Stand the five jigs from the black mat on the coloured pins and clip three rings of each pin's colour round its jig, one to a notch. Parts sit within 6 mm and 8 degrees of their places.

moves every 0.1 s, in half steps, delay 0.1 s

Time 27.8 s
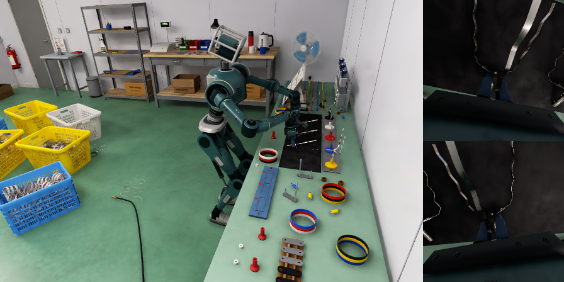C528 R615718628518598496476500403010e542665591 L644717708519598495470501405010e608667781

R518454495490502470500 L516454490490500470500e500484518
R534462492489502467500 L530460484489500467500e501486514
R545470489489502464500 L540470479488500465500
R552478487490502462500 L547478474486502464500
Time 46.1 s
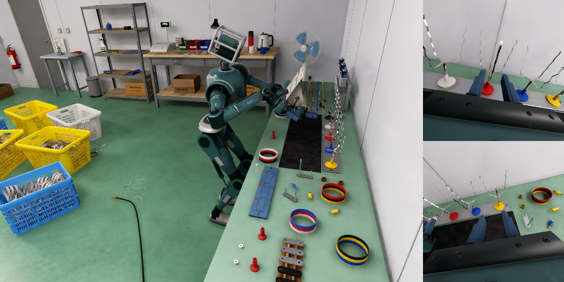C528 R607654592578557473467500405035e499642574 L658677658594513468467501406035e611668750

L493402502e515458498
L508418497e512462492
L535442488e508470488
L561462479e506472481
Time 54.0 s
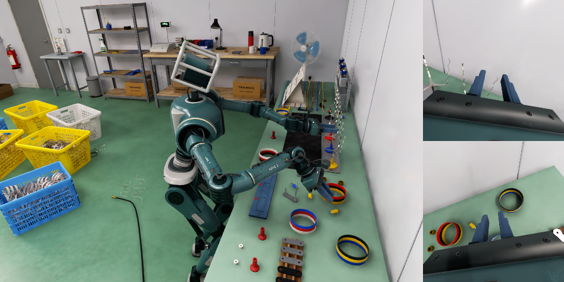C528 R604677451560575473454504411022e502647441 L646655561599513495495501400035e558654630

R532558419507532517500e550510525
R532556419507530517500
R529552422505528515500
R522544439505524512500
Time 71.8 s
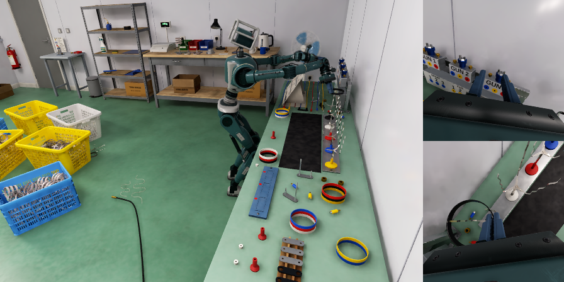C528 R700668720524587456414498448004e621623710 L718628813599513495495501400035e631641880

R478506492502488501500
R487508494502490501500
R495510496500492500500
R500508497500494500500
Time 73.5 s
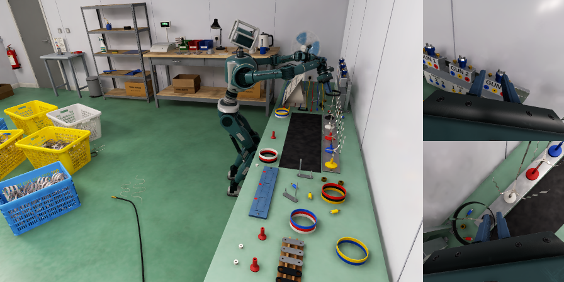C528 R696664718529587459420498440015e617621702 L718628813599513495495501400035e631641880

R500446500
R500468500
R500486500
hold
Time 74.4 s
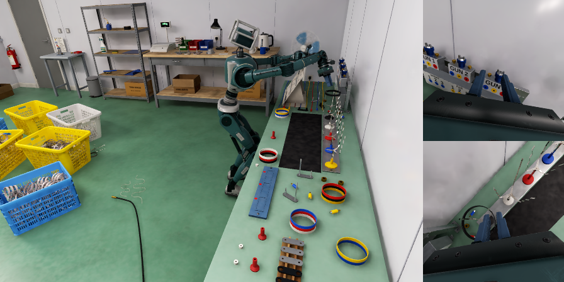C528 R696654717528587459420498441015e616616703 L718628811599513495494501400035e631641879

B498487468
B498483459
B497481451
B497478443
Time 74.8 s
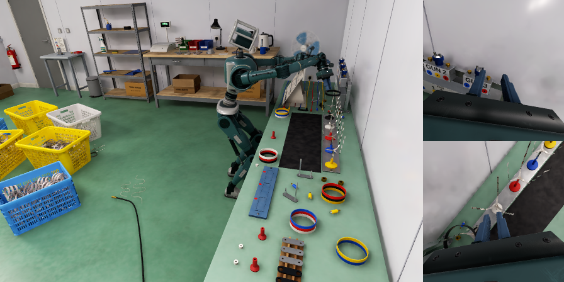C528 R686654696524587456414498449015e606616692 L717628788598513485485501401035e637641866

B496475437
B496472430
B495471425
B495469421
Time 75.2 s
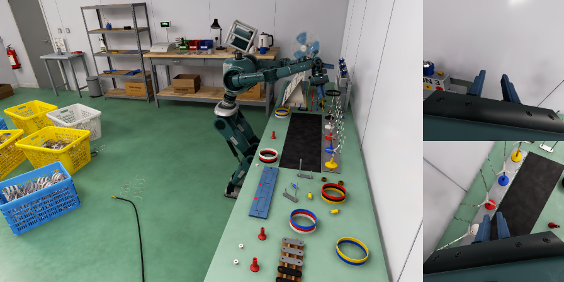C528 R661654660515587453406498466015e584616673 L710628745593513467466501406035e645641838

B494468418
B494467416
B494467415
B495466414
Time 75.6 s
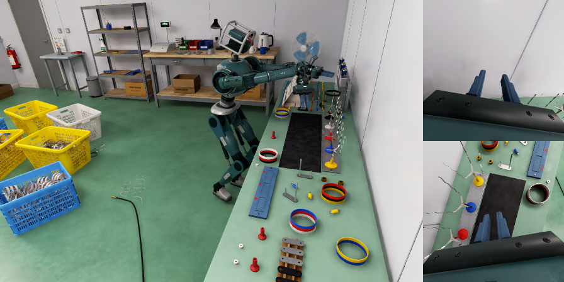C528 R621654623504587451401498489015e550616653 L688628693583513446445501417035e648641800

B495467416
B495468419
B494469422
B495471425
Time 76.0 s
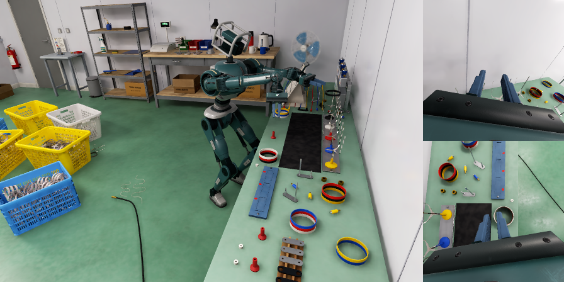C528 R573654595492587451401498513015e511616642 L655628648567513427427501432035e641641761

B495473431
B496475438
B497478445
B498482453
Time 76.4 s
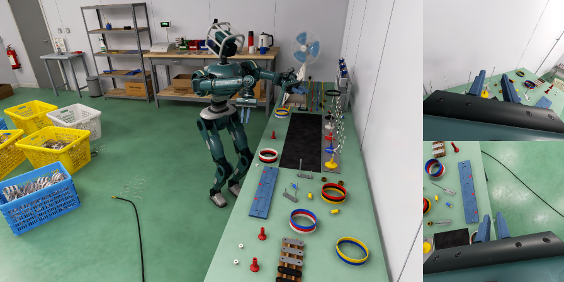C528 R530654583483587454405498532015e476616641 L620628618552513416415501448035e628641730

B498485461
B498488470
B499492479
B500496489
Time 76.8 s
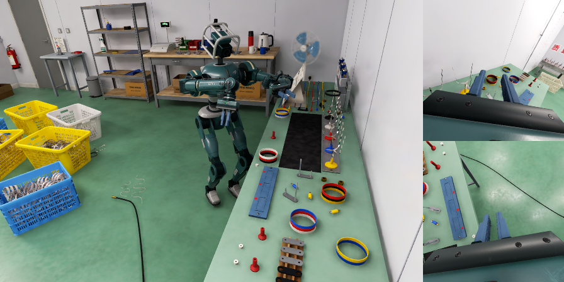C528 R505654579478587456409498542015e457616643 L599628605543513411410501457035e618641714

hold
hold
hold
hold
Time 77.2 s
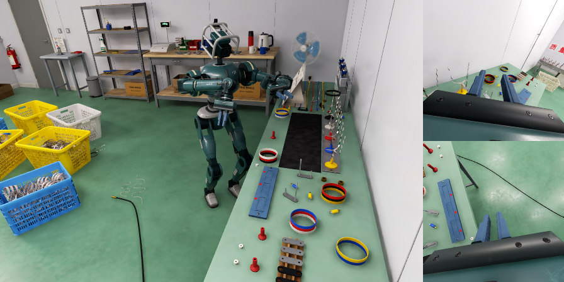C528 R503654579477587456410498543015e454616643 L598628604542513410409501458035e617641712

hold
L496518502506500502487
L492538503513500506500
L486564504522500511500
L483582507529498515500
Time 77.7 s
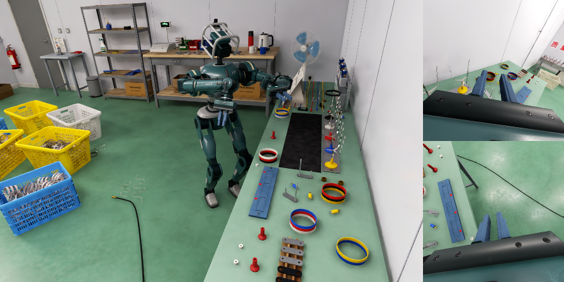C528 R503654579477587456410498543015e454616643 L597631604541518411409501458024e616642711

L481594507532498515500e486512488
L479594508532498515500
L481594510534498516500
L478594510534498516500
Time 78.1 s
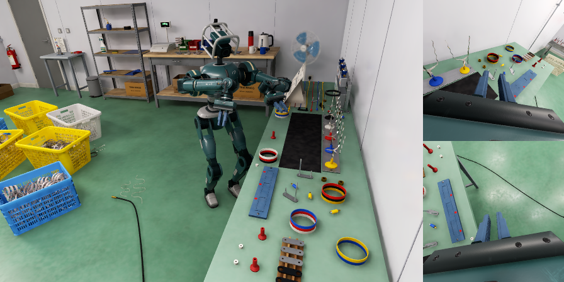C528 R503654579477587456410498543015e454616643 L593650605539541418410500457022e614645710

L478592510534500516500
L479594511534500516500e482520490
L479592511534498516500e479516487
L479590511534498516500e475516483
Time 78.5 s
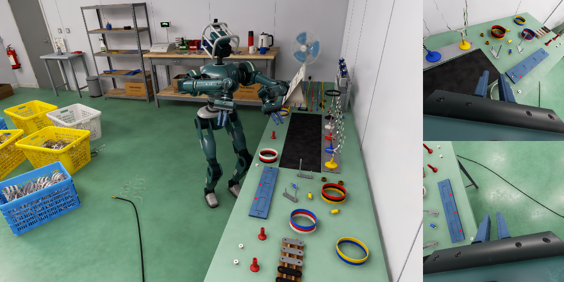C528 R503654579477587456410498543015e454616643 L589669607533564431410500457022e610650707

L477592511534498516500e474522488
L479586511531498516500e472522486
L482570511523500513500
L489546506517500507500
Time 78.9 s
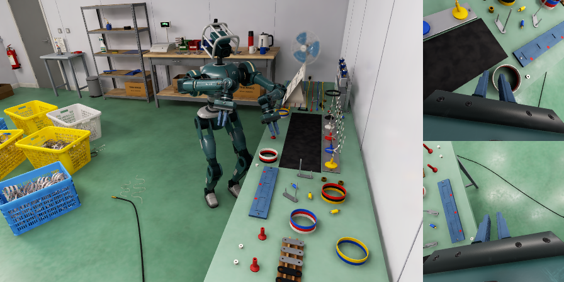C528 R503654579477587456410498543015e454616643 L584688610526582448411500455022e604654704

L493524505510500504500
hold
L500502500
hold
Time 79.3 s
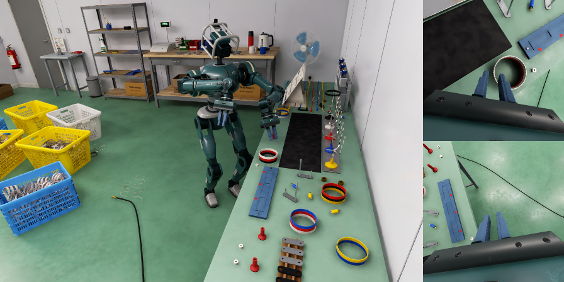C528 R503654579477587456410498543015e454616643 L583695611523587455411500455022e602656703

hold
hold
L501512493
L503528484
L506544478
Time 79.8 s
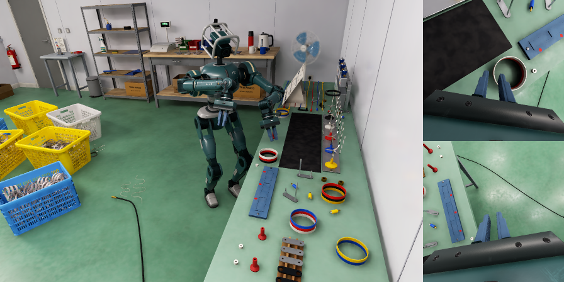C528 R503654579477587456410498543015e454616643 L583696610523587455411500455022e601656702

L507550474498500499500
L507550477
L505544483
L504532490
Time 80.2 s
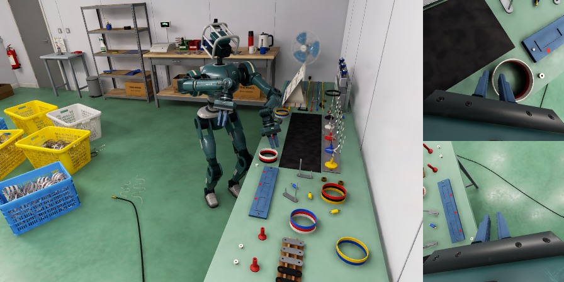C528 R503654579477587456410498543015e454616643 L584707605523586455411501455022e597660701

L502522494
hold
hold
hold
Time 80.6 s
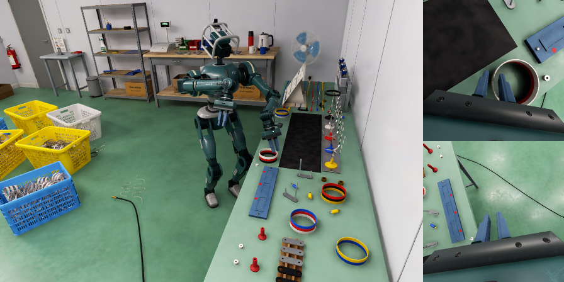C528 R503654579477587456410498543015e454616643 L585710604523586455411501455022e594661700

L501500498500500500478
hold
hold
hold
hold
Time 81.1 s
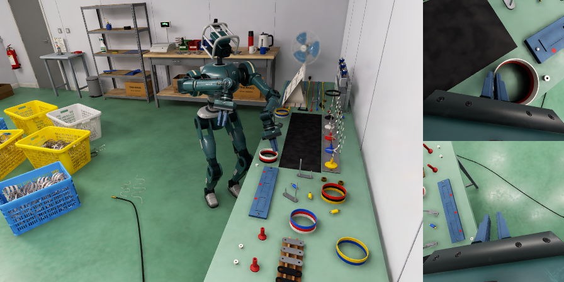C528 R503654579477587456410498543015e454616643 L585710604523586455411501455004e594661700

hold
hold
hold
L502486501
L502470504500498500500
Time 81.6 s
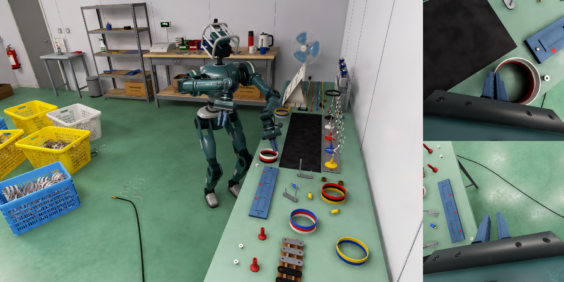C528 R503654579477587456410498543015e454616643 L585710604523586455411501455003e594661700

L511454515498492499500e524478505
L523448531498484499500
L540448548497474497500
L551454563494468498500
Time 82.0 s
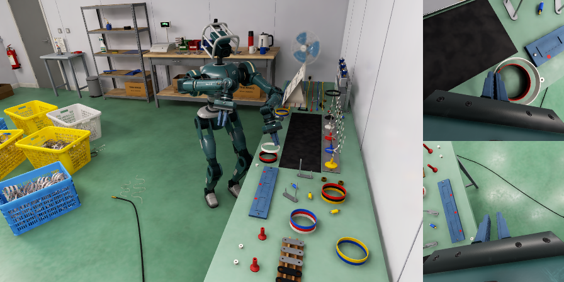C528 R503654579477587456410498543015e454616643 L588700608527585456414501448003e599658701

L557456571493462496500
L559456578494460498500
L559458578494460498500
L559458578494460498500e545490540
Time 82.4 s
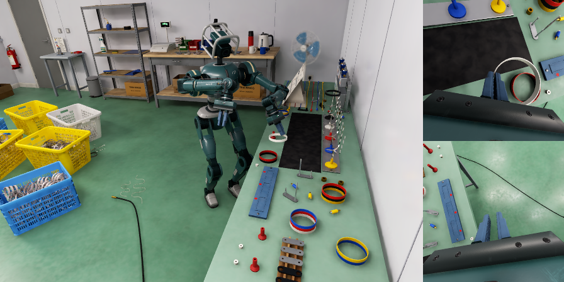C528 R503654579477587456410498543015e454616643 L599691623540583460431499428003e610657709

L559458578493458496500e542488540
L559456578493458496500e538488539
L559458578494460498500e535490539
L559458578494460498500e534488540
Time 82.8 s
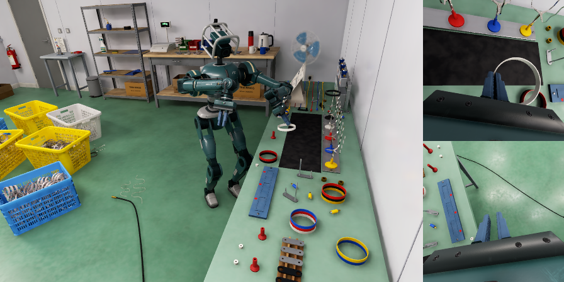C528 R503654579477587456410498543015e454616643 L611682639552579469454495411003e619655718

L556458579494460498500e534478540
L556456579493460496500e538456544
L556456579494460495500e540440548
L558458580495460496500e536436550
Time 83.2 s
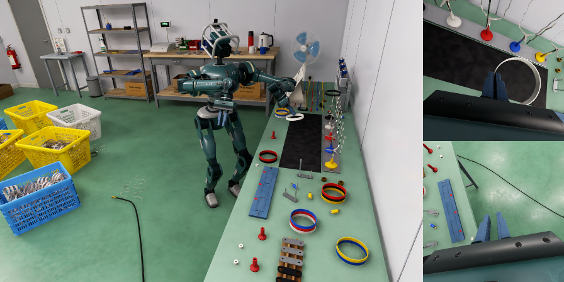C528 R503654579477587456410498543015e454616643 L623673656561577481480491402003e627650727

L555458580494460498500e530430550
Re500502500 L555458580494460498500e528426556
L555456580494460498500e521428558
L555456580494460498500e515428561
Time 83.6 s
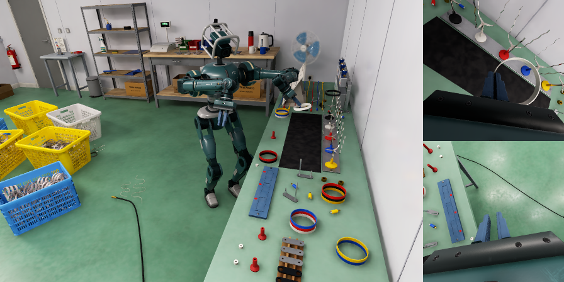C528 R503654579477587456410498543015e454617643 L634664673566575496509486401003e634636738

L553458579493460496500e510432562
L550458576493462496500e506440563
L541464563494468498500e502456549
L528476544497478500500e499470534
